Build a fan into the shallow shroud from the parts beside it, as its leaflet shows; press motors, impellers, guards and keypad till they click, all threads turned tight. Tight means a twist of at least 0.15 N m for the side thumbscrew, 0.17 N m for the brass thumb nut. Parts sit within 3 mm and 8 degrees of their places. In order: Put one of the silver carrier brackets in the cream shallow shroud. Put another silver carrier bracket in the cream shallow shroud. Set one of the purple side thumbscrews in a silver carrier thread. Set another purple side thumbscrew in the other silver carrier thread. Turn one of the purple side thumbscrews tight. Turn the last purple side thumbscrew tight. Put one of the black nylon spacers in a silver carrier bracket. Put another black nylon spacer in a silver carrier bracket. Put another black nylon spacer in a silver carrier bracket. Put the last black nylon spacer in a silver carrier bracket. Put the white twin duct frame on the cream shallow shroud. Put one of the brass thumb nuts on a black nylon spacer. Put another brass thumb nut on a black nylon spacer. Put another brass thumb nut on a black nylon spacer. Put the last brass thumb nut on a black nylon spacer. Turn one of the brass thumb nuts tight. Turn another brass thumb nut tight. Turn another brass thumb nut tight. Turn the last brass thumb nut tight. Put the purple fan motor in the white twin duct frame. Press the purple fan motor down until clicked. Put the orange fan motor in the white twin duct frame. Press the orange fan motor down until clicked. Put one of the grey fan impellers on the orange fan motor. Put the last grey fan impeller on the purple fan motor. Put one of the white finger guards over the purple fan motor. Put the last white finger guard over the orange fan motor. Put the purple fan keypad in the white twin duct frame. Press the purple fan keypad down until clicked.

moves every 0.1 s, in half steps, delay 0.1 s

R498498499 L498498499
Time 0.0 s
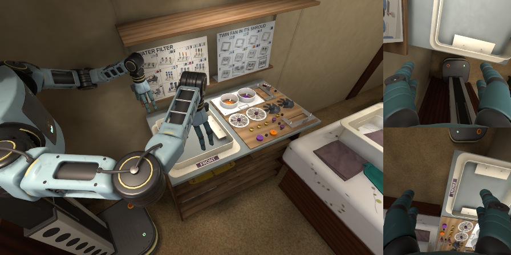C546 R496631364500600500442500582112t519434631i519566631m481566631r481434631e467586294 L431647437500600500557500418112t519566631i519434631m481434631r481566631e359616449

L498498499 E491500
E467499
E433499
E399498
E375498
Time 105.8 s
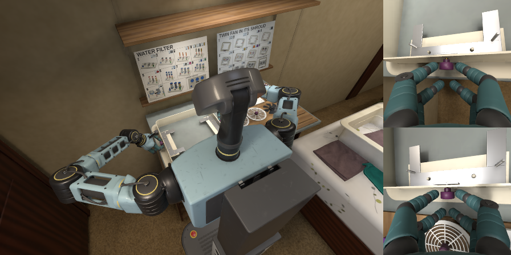C546 R537700451473592472461516591028t518478631i519522631m481510627r481490627e606635413 L440701409541584534540516410031t518523631i519476631m481485629r481514628e396632320

R505498491607498548500m500509503r500490503 L500498500393502452500m500495501
R504502493586498539500t500504500i500495500m500502503r500498503 L498502499416502461500t500496501i500505500m500503501r500497501
R504502495556496528500 L499504498443500474500i500505500r500497501
R501504496533498516500 L501506496467500486500t500496500i500505500r500496500
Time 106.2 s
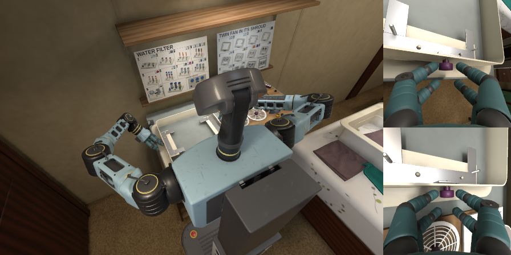C546 R538700451448580530466449579027t518478631i519522631m481518630r481482630e626631394 L441700408566573482534449421029t518522631i519478631m481479631r481521630e409638345

R499502496512498508500t500499500i500499500m500501500r500501500 L502504494487500496500t500499500i500502500m500501500r500499500
R499498496498500499500t500504498i500491497m500493497r500507497 L502502494501500503500t500495498i500508497m500507497r500493497
R497496495481500492500t500510497i500483494m500485494r500515494 L499498496520500510500t500490496i500516494m500514494r500486494
R497492497463500484500t500513495i500479491m500481492r500518492 L501496496536500518500t500487495i500521491m500519492r500482492
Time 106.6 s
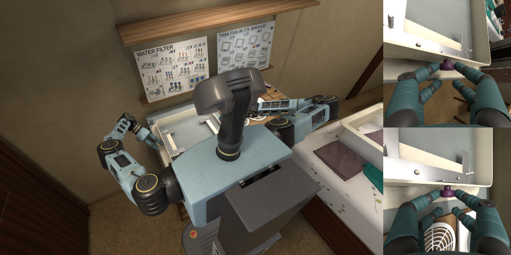C546 R538700451442572539469437571022t518481630i519519631m481516630r481485630e628631391 L441701408570566472531437429022t518519631i519481631m481483631r481517630e414641351

R494492498441500475500i500481492m500487494 L503494497559500526500m500513494
R494490498422500468500t500514495i500480491m500490495r500510495e438514579 L504492495578500532500t500487495i500521491m500509496r500491496e424456395
R494492500407500461500i500480492m500491496 L504492495593500539500t500488496r500492497
R495494503398498458500 L504492495602500542500i500522491
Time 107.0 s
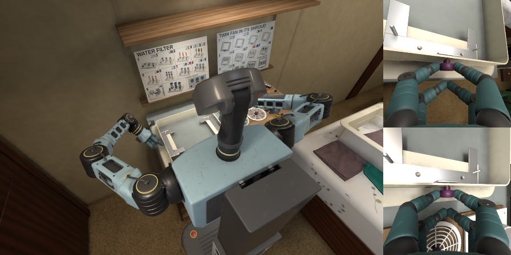C546 R538700451453587516464464586019t518483630i519517630m481506627r481494627e623632398 L441701408560580493538464414019t519517630i519482631m481494626r481506626e404636338

R496496505396498457500 L504494495602500542500
R496500505402500459500 L502496494599502539500
R497500503419500465500 L501498496584502532500
R499502502437500472500t500510497i500484494m500493497r500507497 L499500496566502524500t500491497i500516494m500506497r500494497
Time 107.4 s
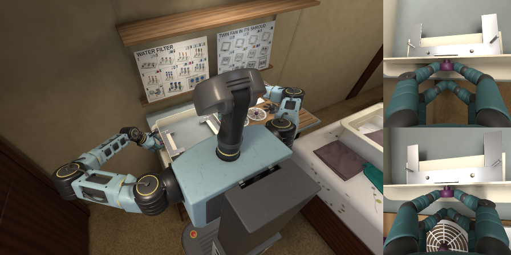C546 R538700451475589462461526588018t518483630i519517631m481506627r481494627e602636415 L441701409538583541539526412019t519517630i519482631m481494627r481506627e396632317

R500502500460500481500t500503499i500495498m500498499r500502499 L499502496543502515500t500497499i500506498m500502499r500498499
R501502498478500489500t500499500i500501500m500501500r500499500 L499502496525502508500t500501500i500499500m500499500r500501500
R501500496495500494500t500497500i500503500m500503500r500497500 L499500498508500502500t500503500i500497500m500497500r500503500
R501498496508500500500t500496500i500504500m500504500r500496500 L501496498493500496500t500504500i500496500m500496500r500504500
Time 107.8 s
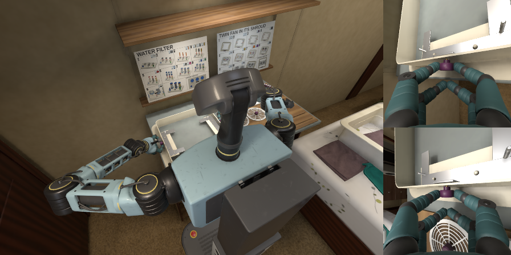C546 R538700451485577437467556576021t518482630i519519631m481507627r481493627e585640421 L440701410529571565533556424021t519518630i519481631m481493627r481507627e395634309

R501496496528500511500 L504492499472500489500
R500492494550500520500t500499500m500504501r500496501 L508490500450500480500i500499500m500496501r500504501
R501490490580500533500m500509502r500491502 L510492501420500467500m500492503r500508503
R502490488604502543500t500499500m500510503r500490503 L510494501396500456500t500501501m500490503r500510503
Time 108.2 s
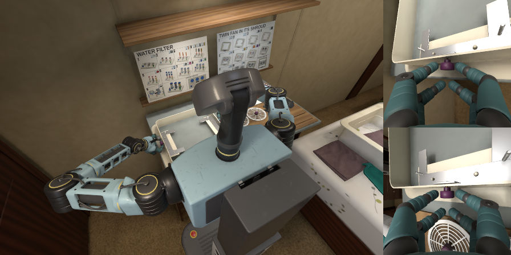C546 R537700451482583447464544582028t518478630i519522631m481511628r481489628e593638419 L440701409533576556536545418028t519522630i519477631m481489627r481511627e395632312

R504494487620500552500m500509502r500491502 L506496500380500446500m500491503r500509503
R504496489622500552500m500506502r500494502 L502496499379500446500m500494502r500506502e573526665
R503500490607498548500m500504501r500496501 L498498499393500452500i500499500m500496501r500504501
R502502492586498539500t500504501i500496501m500497501r500503501 L496502499416500461500t500495500i500505500m500504501r500497501
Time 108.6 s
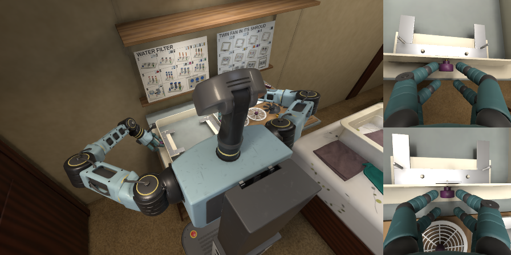C546 R538700451459591506462477590029t518477631i519523631m481521630r481480630e620634402 L441701408556583503540477411029t519523631i519478631m481480631r481520630e401634333

R502502494556496528500i500496500 L497504497443500474500m500504500
R502502494533496516500t500504500i500495500 L499506496467500486500t500495500i500505500m500505500r500495500
R499500496512498508500i500497499m500498499r500502499 L499504496487500496500t500499499i500503499m500503499r500498499
R499498496498500499500t500507498i500490497m500491497r500509497 L499502496501502503500t500494497i500511496m500509496r500491496
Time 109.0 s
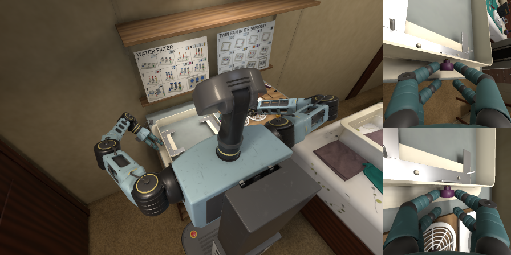C546 R538700451443573538469438572023t518480631i519520631m481518631r481482631e628631391 L441701408570566473531438428022t519518631i519480631m481482631r481518631e414640350

R497496495481500492500t500511496i500482493m500484493r500516493 L501500496520500510500t500489496i500518493m500516493r500484493
R497492497465500485500t500513495i500478491m500481492r500519492 L501496496536500518500t500487495i500520491m500517492r500483492
R496492499443500476500m500487494r500513494 L504494495559500526500t500487496i500521492m500513495r500487495
R494490498422500468500t500514495i500478491m500491496r500509496e437514581 L506492495577500534500m500508497r500492497
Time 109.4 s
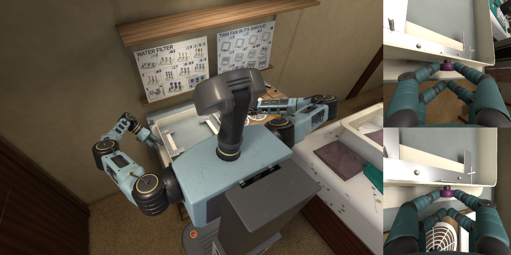C546 R538700451445577533467444576019t518482631i519518631m481506626r481494626e627631393 L441701408567571478533445424019t519517630i519482630m481494626r481506626e411638347

R494492500405500460500e407514603 L506492494593500539500
R495492503398500458500i500479491 L506492494602500542500t500487495i500521491m500508496
R496496505398500458500 L499492496605500541500
R496500505404500460500 L492494498599502539500e472492393
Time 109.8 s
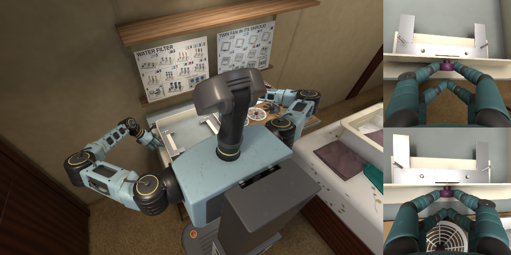C546 R538700451467593483461503592019t518482631i519517631m481506627r481494627e609635412 L441701409546586523541503409019t519516630i519481631m481494627r481506627e397631322

R497500503419500465500 L490496499582502532500
R499502502435500472500 L490500499566502524500
R500502500460500481500 L497502497543502515500
R502502499478500489500 L504502493524502510500
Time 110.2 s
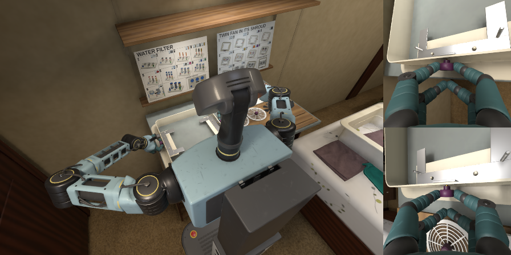C546 R538700451483581444465548581019t518482631i519517631m481506627r481494627e591638420 L440701410532575558535547419019t519517630i519481631m481494627r481506627e395631312

R502500499491500495500 L506502494511500504500
hold
hold
hold
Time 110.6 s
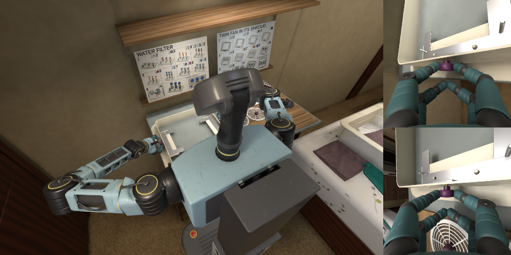C546 R538700451486576436468557575019t518482631i519517631m481506627r481494627e584640422 L440701410529569566533557425019t519516630i519481631m481494627r481506627e395633309

hold
R501498498504500501500t500507497i500489496m500496498r500504498 L501498498496500499500t500494498i500512496m500504498r500496498
R499496496511500504500t500501500i500501500m500499500r500499500 L498496499489502496500t500501500i500501500m500501500r500501500
R498494493528500511500t500498500i500502500m500502500r500498500 L500492500472500489500t500502500i500498500m500498500r500502500
